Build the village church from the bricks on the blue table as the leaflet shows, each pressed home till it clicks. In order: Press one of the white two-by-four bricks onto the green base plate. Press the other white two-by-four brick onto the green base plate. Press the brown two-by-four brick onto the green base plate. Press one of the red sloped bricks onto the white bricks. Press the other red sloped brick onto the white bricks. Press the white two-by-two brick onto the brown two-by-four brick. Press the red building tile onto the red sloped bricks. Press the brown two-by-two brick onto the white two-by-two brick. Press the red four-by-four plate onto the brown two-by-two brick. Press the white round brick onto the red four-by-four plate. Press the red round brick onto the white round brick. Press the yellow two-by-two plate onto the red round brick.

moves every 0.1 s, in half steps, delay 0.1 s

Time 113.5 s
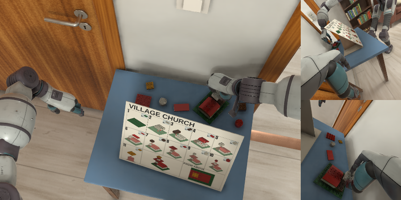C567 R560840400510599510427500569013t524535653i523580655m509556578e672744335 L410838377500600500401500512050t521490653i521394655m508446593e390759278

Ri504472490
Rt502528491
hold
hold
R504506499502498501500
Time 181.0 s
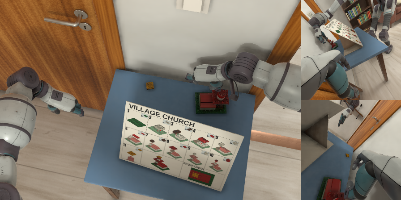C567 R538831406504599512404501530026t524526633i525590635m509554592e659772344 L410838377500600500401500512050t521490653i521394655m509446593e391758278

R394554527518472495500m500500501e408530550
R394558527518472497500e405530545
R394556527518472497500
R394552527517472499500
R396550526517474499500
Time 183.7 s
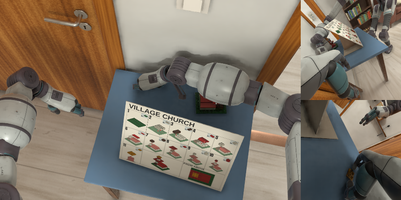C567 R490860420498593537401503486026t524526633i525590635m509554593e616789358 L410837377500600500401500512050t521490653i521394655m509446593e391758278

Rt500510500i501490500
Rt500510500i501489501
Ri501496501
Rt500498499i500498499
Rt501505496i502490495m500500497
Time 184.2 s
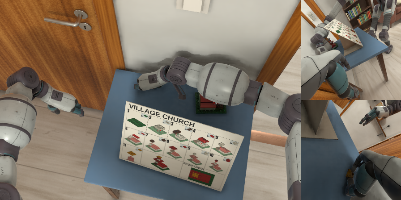C567 R490860420497593537401503486012t524535634i526581636m509554593e616789358 L410837377500600500401500512050t521490653i521394655m508446593e391758278

Rt502512493i503483491m500499496
Rt502517492i503482491
Rt502521491i504479491m500500496
R500502500m500500496
R500498500i504479490m500500496
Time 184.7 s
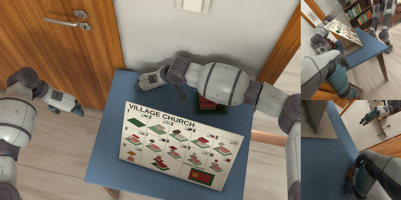C567 R490860420498593537401503486013t524534634i527579635m509554588e616789358 L410837377500600500401500512050t521490653i521394655m508446593e391758278

R500492500m500500496
R500486500t502519491i502481490m500500496e503486503
R509470498t502516492i502484492m500500496
R523454494t501512494i501488495m500500496
R548444487500502500500t500508496i501492497m500500496
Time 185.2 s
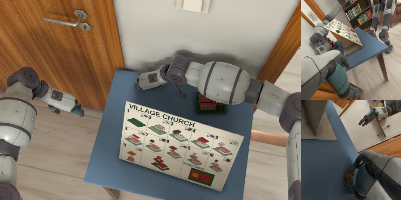C567 R491856420498593537401503486013t525533634i526579635m509554581e619786358 L410837377500600500401500512050t521490653i521394655m509446593e391758278

R578444477500504500500m500501497
R603448470500506500500t501509496i502491496m500502499e605466475
R612454468500508500500t501510495i502489495e610464468
R610454468498508499500t501512494i502488494
R610454468498506499500t501514493i502486493
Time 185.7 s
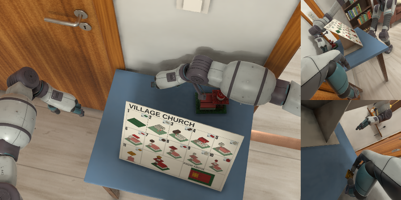C567 R514842413499592539400503491013t525534634i526579636m509556578e644778352 L410837377500600500401500512050t521490653i521394655m509446593e391758278

R610454468498506499500t501515493i503485493
R610454468498506499500t501516492i503484492e596468445
R610456468498506499500e593466440
R612460468498506499500e590468435
R605474470496506499500e582476434
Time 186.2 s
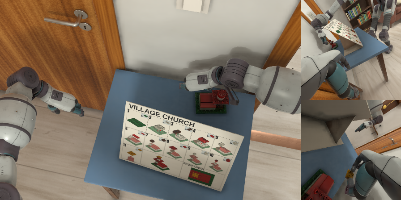C567 R542830405501592538400503496013t525534634i526579636m509556578e670770336 L410837377500600500401500512050t521490653i521394655m509446593e391758278

R591488475498506499500e568482439
R568502480
R545510488499504498500t501514493i503486493
R524512495t500509495i502490495m500500499
R511510497t500506497i501493497
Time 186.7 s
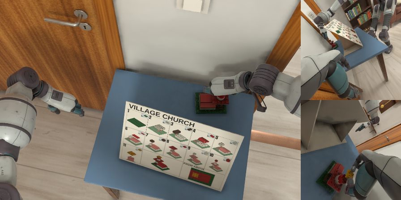C567 R560828399503593538400503501013t525534634i526579636m509556578e682768326 L410837377500600500401500512050t521490653i521394655m509446593e391758278

R506506500
hold
Ri501492496m500500501
hold
hold
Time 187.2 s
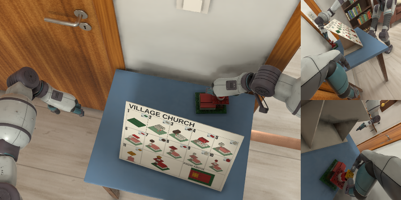C567 R562829399504593538400504501013t525534634i526579636m509556578e682768325 L410837377500600500401500512050t521490653i521394655m509446593e391758278

hold
R502502501491500502500
R501506502485502502500
R501508502487502500500
R499508502
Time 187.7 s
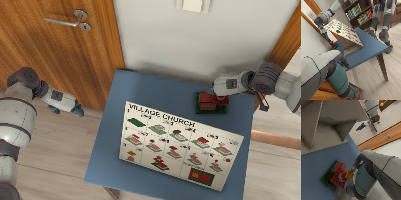C567 R562830399503595531400503501014t525534634i526579636m509556578e681768326 L410837377500600500401500512050t521490653i521394655m508446593e391758278

R502506501
R500504500
R500504500
hold
hold
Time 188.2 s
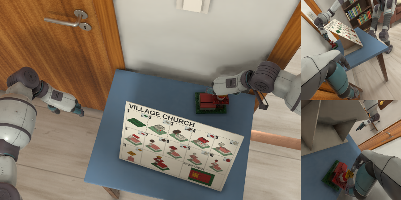C567 R562832399503595530400503501014t525534634i526579636m509556578e681769327 L410837377500600500401500512050t521490653i521394655m509446593e391758278

hold
hold
R500506500
R500510500499502498500
R500512500t500508496i502491496
R500514500t500510495i502489495
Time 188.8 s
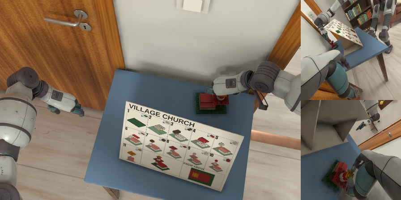C567 R562832399505595530400504502014t525534634i526579635m509556578e680769327 L410837377500600500401500512050t521490653i521394655m509446593e391758278

R500516500t501512495i503487494
R500518500t501514494i503484493
R498520499t502517492i503482491
R498522499t502519492i503480490
R500524500
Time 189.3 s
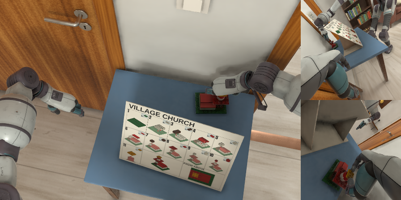C567 R562833399505595530400504503014t524534633i526580635m509556578e680769327 L410837377500600500401500512050t521490653i521394655m508446593e391758278

R500522500i504479490
R499512502t502520491
R499504502
R499502502
R500502500
